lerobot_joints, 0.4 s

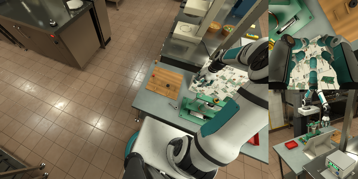R joints 6 28 105 -1 47 -6, 581 -57 222, 0 -1 -100, 100 1 0, 39, tips 0 -28 147, 26 -9 147, 16 23 146, -16 22 147, -26 -8 146. Torso joints 722. Base. Camera 2 213 890, 43 19 -88, 41 -91 0
{"j1.pos": 6.0, "j2.pos": 28.0, "j3.pos": 105.2, "j4.pos": -0.9, "j5.pos": 46.5, "j6.pos": -5.9, "grip.pos": 25, "thumb_x.pos": 0.0, "thumb_y.pos": -27.5, "thumb_z.pos": 146.9, "index_x.pos": 26.0, "index_y.pos": -8.5, "index_z.pos": 146.5, "middle_x.pos": 15.9, "middle_y.pos": 22.5, "middle_z.pos": 146.3, "ring_x.pos": -16.1, "ring_y.pos": 22.3, "ring_z.pos": 146.6, "little_x.pos": -25.9, "little_y.pos": -8.4, "little_z.pos": 146.1, "t1.pos": 722.2, "forward.pos": 0.0, "left.pos": 0.0, "turn_left.pos": 0.0}

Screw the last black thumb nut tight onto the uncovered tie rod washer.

{"j1.pos": 2.3, "j2.pos": 31.3, "j3.pos": 104.2, "j4.pos": -0.3, "j5.pos": 44.2, "j6.pos": -20.0, "grip.pos": 25, "thumb_x.pos": 0.0, "thumb_y.pos": -27.5, "thumb_z.pos": 146.9, "index_x.pos": 25.9, "index_y.pos": -8.9, "index_z.pos": 146.4, "middle_x.pos": 15.8, "middle_y.pos": 22.5, "middle_z.pos": 146.2, "ring_x.pos": -16.2, "ring_y.pos": 22.4, "ring_z.pos": 146.6, "little_x.pos": -25.9, "little_y.pos": -8.1, "little_z.pos": 146.3, "t1.pos": 722.2, "forward.pos": 0.0, "left.pos": -0.1, "turn_left.pos": 0.0}
